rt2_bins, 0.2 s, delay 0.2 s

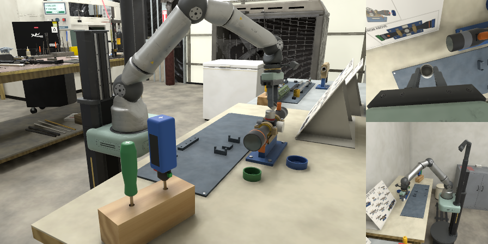R 524 295 101, 11 -11 -99, -17 -98 10, 33. Base. Camera 785 -859 378, -48 82 -30, 87 50 -2

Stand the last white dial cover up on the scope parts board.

0 109 139 113 141 185 136 255 128 128 128
